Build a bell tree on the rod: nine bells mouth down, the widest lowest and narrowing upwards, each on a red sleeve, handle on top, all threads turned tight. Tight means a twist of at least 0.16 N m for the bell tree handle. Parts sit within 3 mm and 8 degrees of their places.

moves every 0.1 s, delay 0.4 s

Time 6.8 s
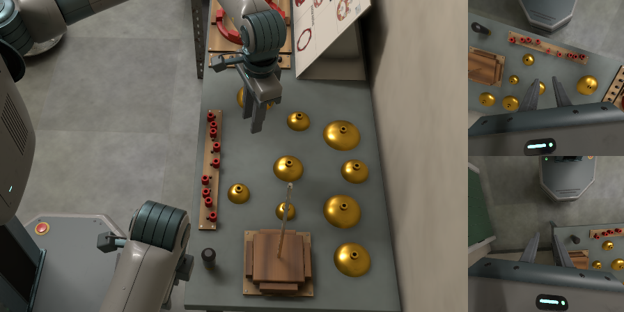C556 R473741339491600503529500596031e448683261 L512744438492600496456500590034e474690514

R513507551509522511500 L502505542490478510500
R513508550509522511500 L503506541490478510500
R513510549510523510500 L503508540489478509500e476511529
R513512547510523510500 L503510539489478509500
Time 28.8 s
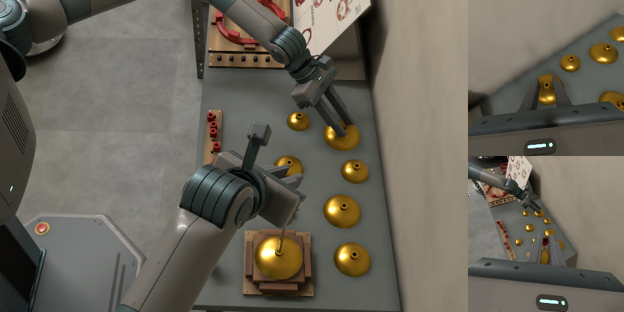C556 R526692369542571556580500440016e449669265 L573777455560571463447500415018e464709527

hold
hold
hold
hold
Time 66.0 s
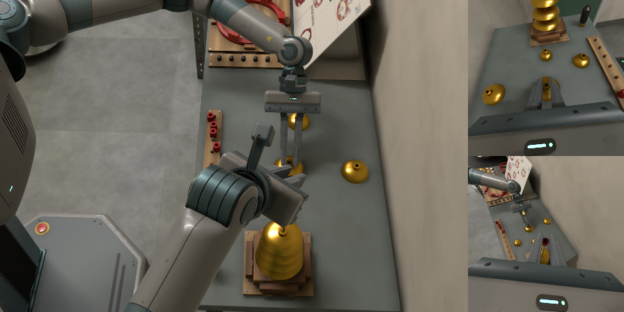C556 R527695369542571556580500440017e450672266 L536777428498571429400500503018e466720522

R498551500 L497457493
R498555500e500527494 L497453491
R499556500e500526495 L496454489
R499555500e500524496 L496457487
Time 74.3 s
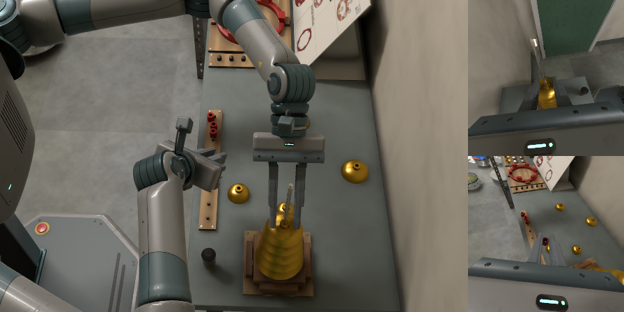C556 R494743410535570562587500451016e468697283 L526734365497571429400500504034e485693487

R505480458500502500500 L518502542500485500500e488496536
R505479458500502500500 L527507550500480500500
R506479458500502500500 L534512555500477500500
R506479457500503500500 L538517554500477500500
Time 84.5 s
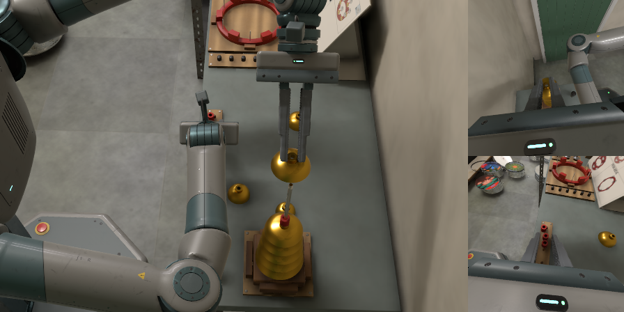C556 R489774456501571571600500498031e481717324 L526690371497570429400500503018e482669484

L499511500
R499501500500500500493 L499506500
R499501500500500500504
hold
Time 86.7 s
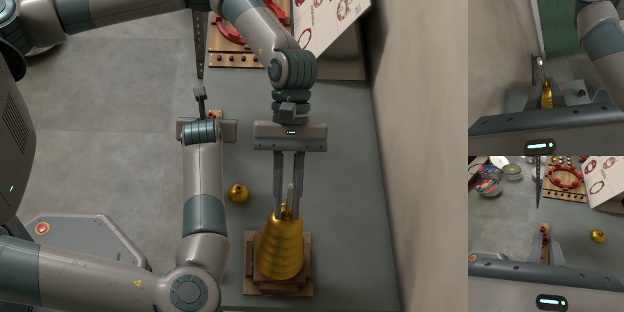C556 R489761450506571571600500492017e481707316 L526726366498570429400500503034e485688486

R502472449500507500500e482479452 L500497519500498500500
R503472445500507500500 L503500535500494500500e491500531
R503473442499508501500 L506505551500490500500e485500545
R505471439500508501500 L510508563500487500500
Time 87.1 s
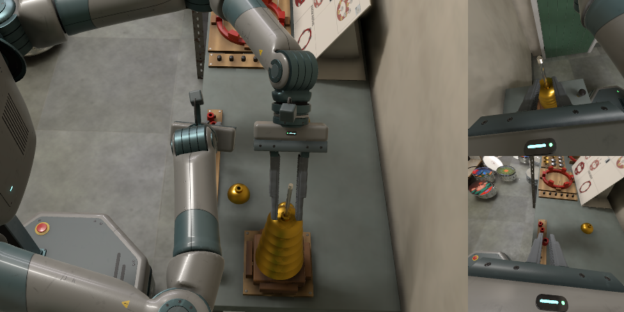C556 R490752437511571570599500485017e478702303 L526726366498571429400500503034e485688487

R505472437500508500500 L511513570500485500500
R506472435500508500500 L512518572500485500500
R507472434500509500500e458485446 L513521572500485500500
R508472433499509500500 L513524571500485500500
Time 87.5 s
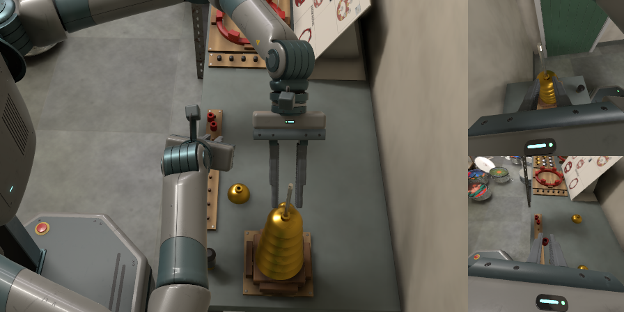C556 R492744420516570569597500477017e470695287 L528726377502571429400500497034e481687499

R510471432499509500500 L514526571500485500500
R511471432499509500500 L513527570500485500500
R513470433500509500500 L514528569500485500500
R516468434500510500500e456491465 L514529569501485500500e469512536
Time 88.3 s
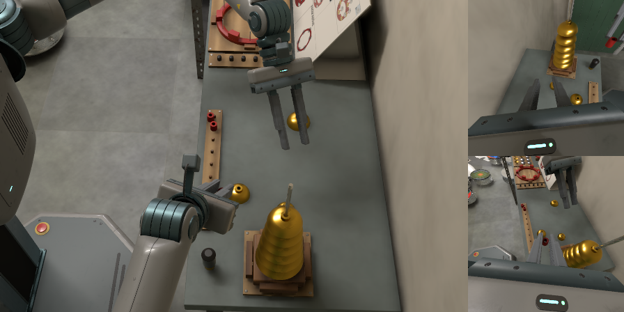C556 R498726379529571565591500459017e443688256 L536740420525570433406500465034e462695531

R535459474500510500500 L515539566500484500500
R537461494499510500500 L514542562501484500500
R537464510499509500500 L512543556501484500500
R531470518 L509538542500487500500
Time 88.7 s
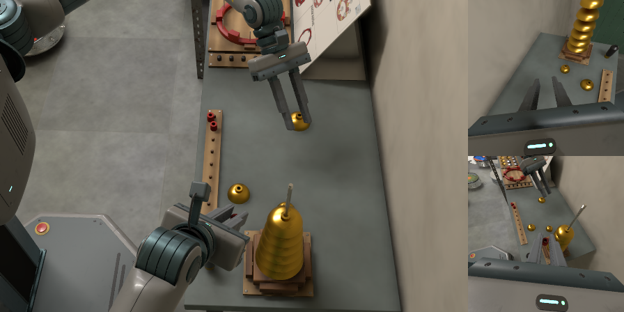C556 R506715360536570562587500450017e434684250 L540751441535571438413500451034e452698541

R523479518 L505530528500491500500
R513487512 L502518514
hold
hold
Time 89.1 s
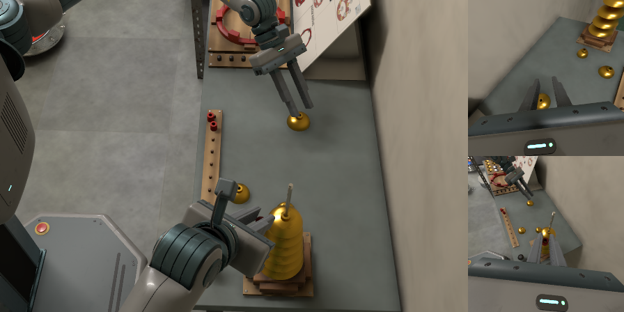C556 R517704358541571557581500442017e441678255 L545764460545571445422500437034e445703546

hold
hold
L499499500500499500500
hold
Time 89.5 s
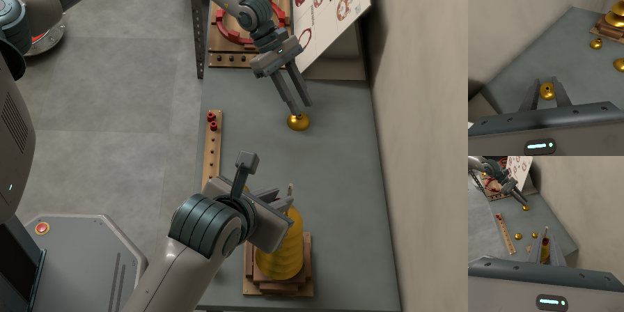C556 R522700362542571556580500440017e444676259 L546770465548571448426500433034e444705547

hold
hold
hold
R500484502 L499507499
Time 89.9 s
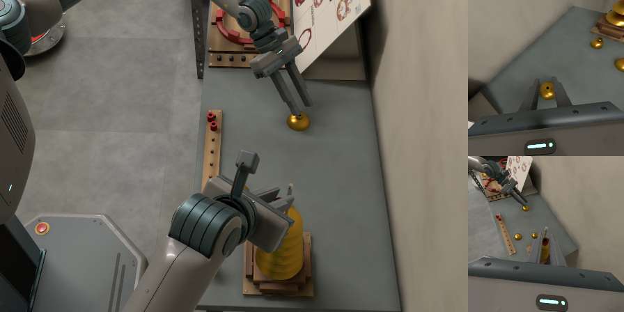C556 R522700362542571556580500440017e444676259 L546770465548571448427500432034e444705547

R502472506 L499515499
R508469513 L499520499
R513479520 L499518500e505506496
R513491521 L499511500
R511500517 L499506499500500499479
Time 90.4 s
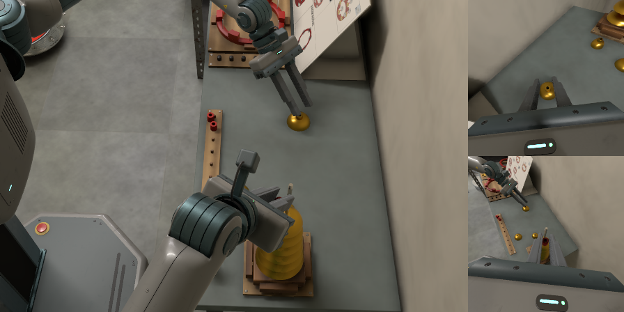C556 R522697362542571556580500440017e445675259 L546772465548571448427500432034e444706547

R506505510e507499507
R502508504
R499507501
R499505500
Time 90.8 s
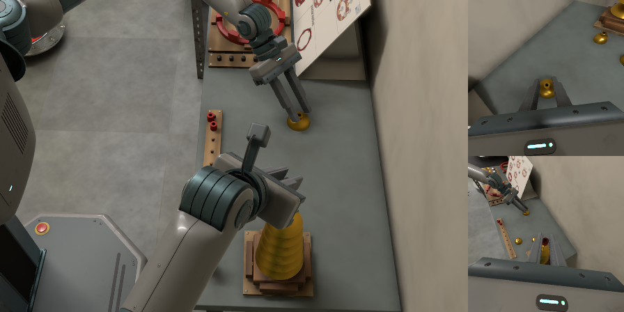C556 R526692368542571556580500440017e450672265 L546777465548571448427500432019e445707546

L499500500501500500490
hold
hold
hold
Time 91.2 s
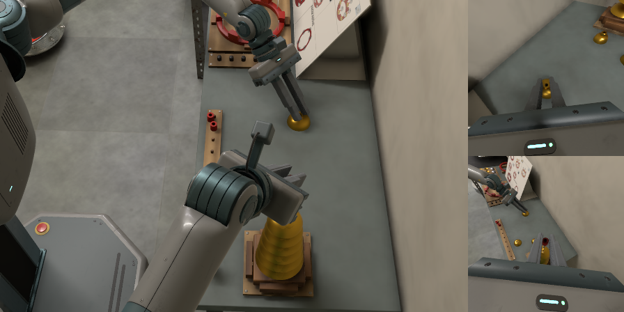C556 R527694369542571556580500440017e450672266 L546777465549570448427500432019e445707546

R499509499 L499493499
R499520499 L499486498500501500500
R499537499 L498471494500504500500
R498548499 L497459489500507500500
R498552500 L494451482500509500500
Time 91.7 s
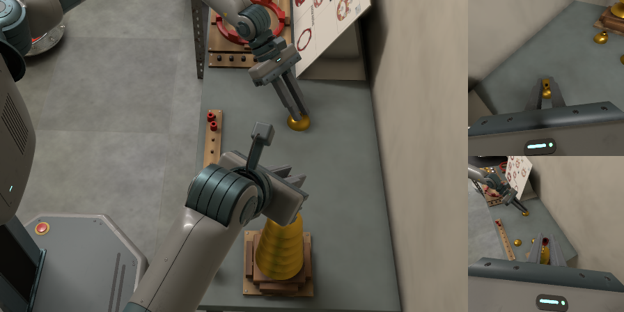C556 R527695369542571556580500440017e450672266 L546777465549570448427501432018e445707546

R498550499 L493448476500510500500
R498541500 L491451471500510500500
R498530500 L491454469500510500500
R499519500 L491459469500510500500
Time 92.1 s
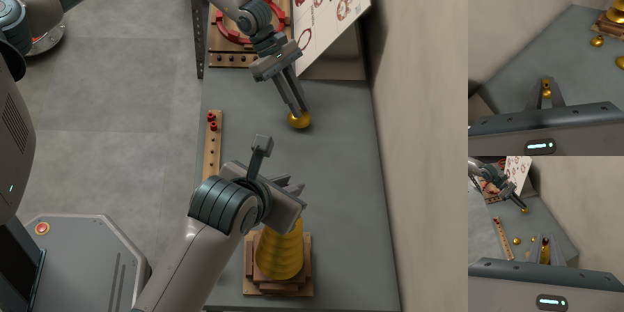C556 R527706369542571556580500440017e450679264 L546769463546571447424501435018e445704546

R499510499500500500514 L491462469500509500500e515485489
L491466470500509500500e514486488
L491468470499508500500e515487487
R498499498 L492471471499507500500
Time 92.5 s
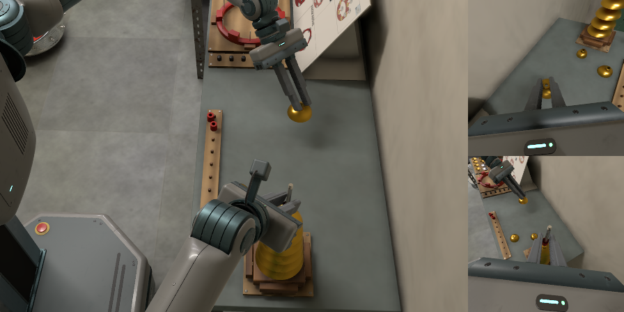C556 R527718369542571556580500440017e450685262 L543754455540571442418501443018e448699544

R496498497 L492473471499507500500
R492497493 L493474473500507500500
R487495489e488499489 L492475473500507500500
R478495486500499500500e483497486 L492476473500506500500
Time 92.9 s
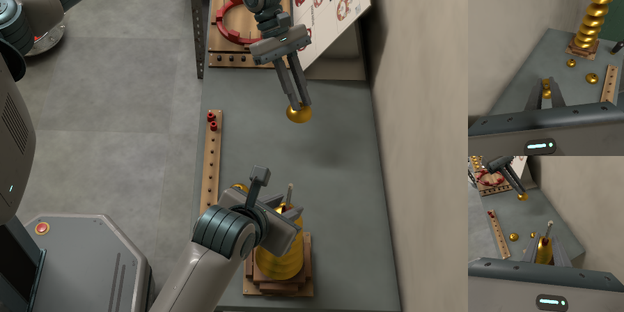C556 R527720369542571556580500440031e450685262 L541744446535571439413500451018e452695541

R470497489500497500500 L492477474500506500500
R464502502500495500500 L492478474500506500500
R461509518500493500500 L493479474500506500500
R462516537500493500500 L493479474500506500500
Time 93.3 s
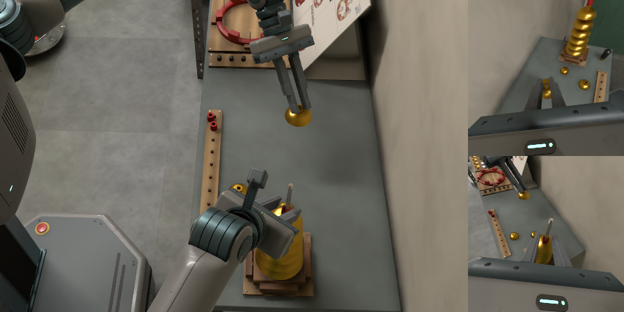C556 R525720367542571556580500440031e447685259 L539737437530571436409500458018e456692537

R464522551500492500500 L493479474500505500500
R468525561500492500500e532505527 L493479474500505500500
R472526565501492500500 L492479474500506500500
R476527566501493500500 L492479473499506499500
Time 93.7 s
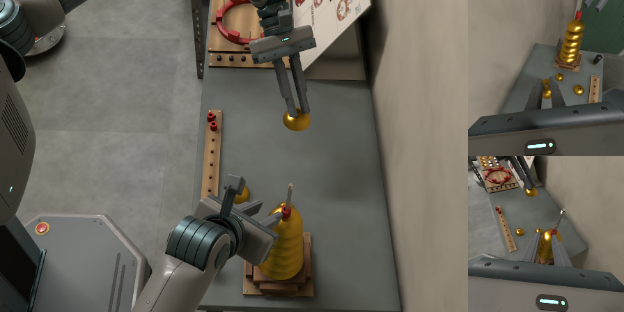C556 R514721368540571558583500444031e444685257 L537730429526571434407500463018e460689533

R478528566501493500500 L492478472499506499500e514490481
R481528566500493500500 L492478471499506499500e513488481
R482528566500493500500 L492478470500507500500
R483529566500494500500e539519554 L492478469500507500500
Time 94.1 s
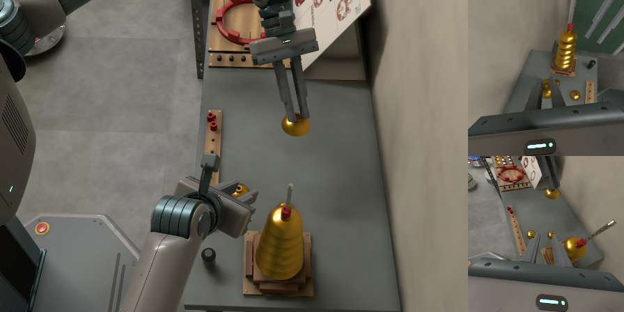C556 R505729386535571561587500451031e454687266 L535724421522571433405500469018e464686528

R484529566500494500500e537522557 L491476468500507500500
R485529567501494500500e533522558 L491474466500507500500
R486530567501493500500e530525560 L490473464500508500500
R487531567501493500500e526526562 L490471461500509500500e518487464
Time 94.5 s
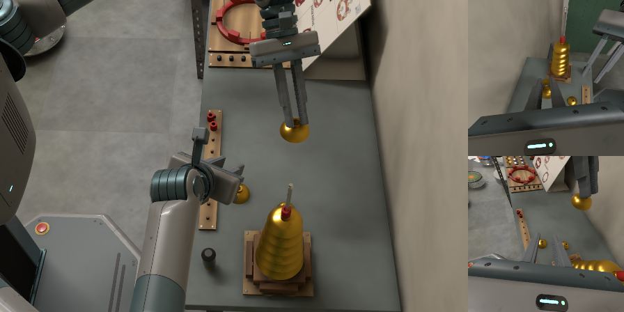C556 R499738406530571564590500457031e467692282 L533718412517571431403500476018e468682522

R488533566500493500500e523528563 L490469458500509499500e519486461
R488533566500493499500e519528563 L489466455500510500500e518483459
R488536566500493499500e515529563 L488465454500511499500e518483455
R489538563501493499500e510531559 L489463454499511500500
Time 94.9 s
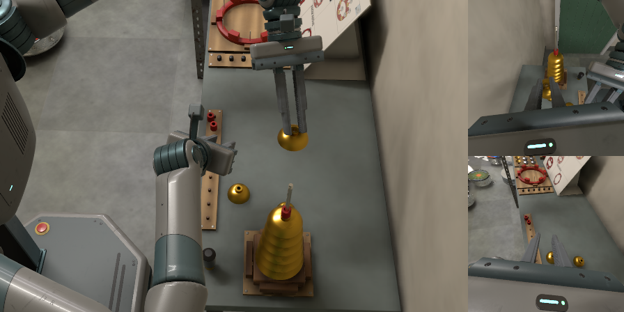C556 R495747427525571566593500464031e477699300 L531710402512571430401500483018e473679513

R491538557501493500500e506530554 L491463457499511500500
R493534543501494500500e503525540 L493468465499508500500
R495528528 L495474474
R497517514 L496484485500502499500
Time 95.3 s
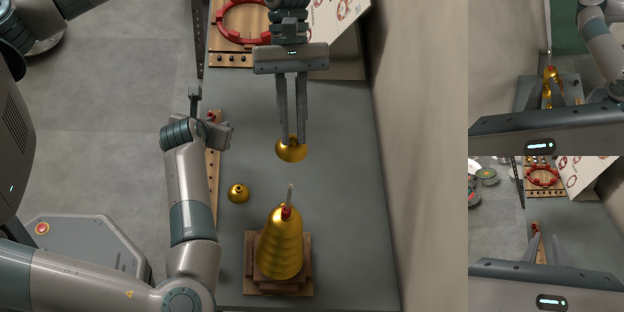C556 R492758448520571567596500471031e482707320 L528700388504571430400500494018e478673501

L497491492
hold
hold
hold
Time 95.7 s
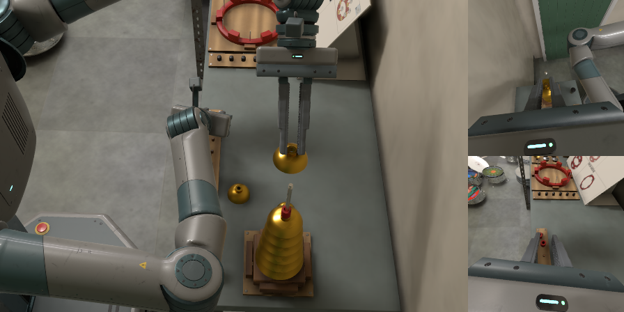C556 R490769461516571569597500477031e483714331 L527691378498571429400500503018e480669491

hold
hold
hold
hold
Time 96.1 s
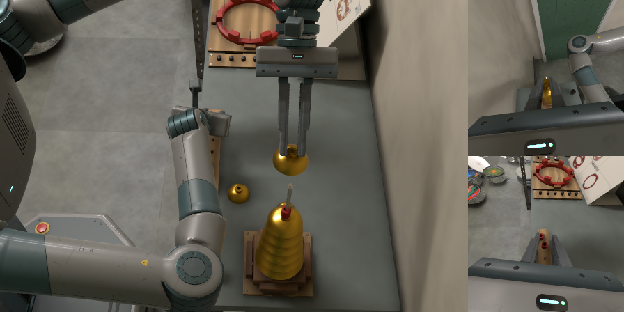C556 R490770462516570569597500477031e483715331 L526690377498571429400501503018e480668490

hold
R499507498 L498498487
R499515498 L498498475
R499519498 L497499467
R499517498 L497502467
R499511499 L498510477500500500500
R499505500500500500481 L498517487
R499502500 L498521494
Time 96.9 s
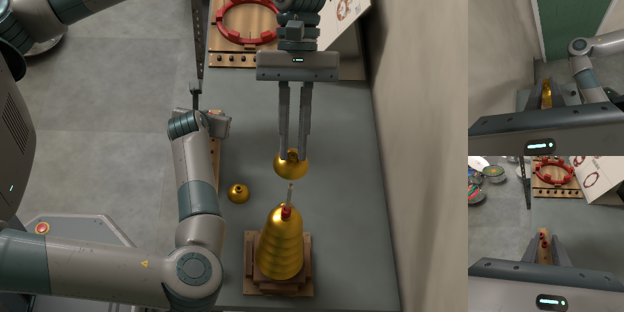C556 R490774462516570569597500477031e482718331 L526690371498571429400500504018e482668485

L498518498
L499512499
hold
R499500500499500500494
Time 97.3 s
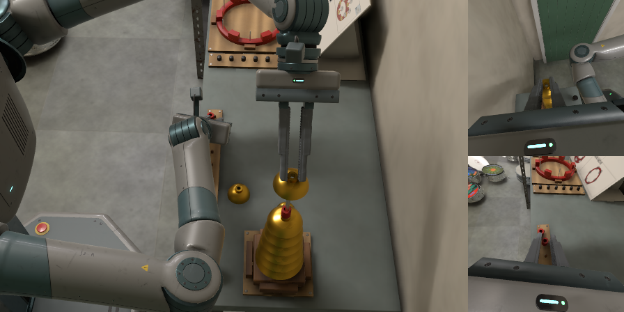C556 R490776462516570569597500477017e482720331 L526694365498571429400500504018e483670482

hold
hold
hold
hold
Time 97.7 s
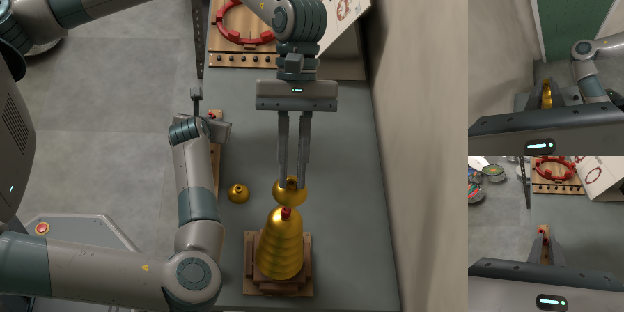C556 R490776462516570569597500477016e482720331 L526697365498571429400500504018e483671482

hold
R499493499 L499505500
R499487499 L499513500
R499479498 L499523500
R499474496e503482495 L498531500
R499466486501502500500e502477486 L498538500
R500457474500504500500e501472474 L498541500
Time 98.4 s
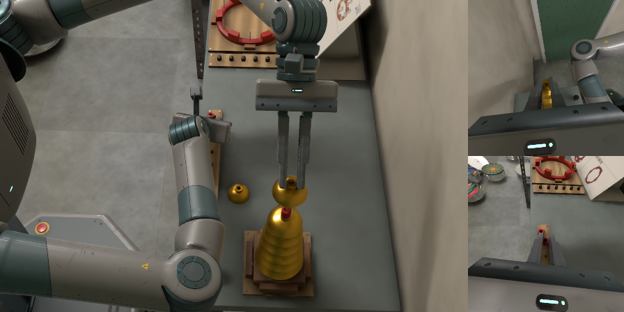C556 R490776461516571569597500477016e482719331 L526698365498571429400500504018e483672482

R500452459500505500500e498469462 L499538500
R501453449500506500500e495466452 L499529500
R501457441500506500500 L499518499
R502460437500506500500 L499510499500500500515
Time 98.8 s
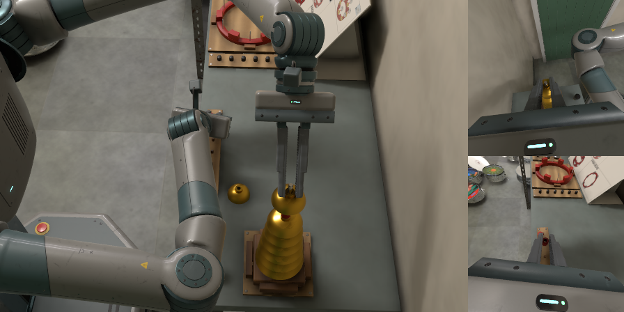C556 R490768460517571569597500476016e483712328 L526708365498571429400500504018e484678484

R502464435500506500500 L498504499
R503467435500506500500e478475438 L498501500
R503470435500505500500e474476438 L498499502e501502499
R504472435499505500500e471476439 L499498504e500497500
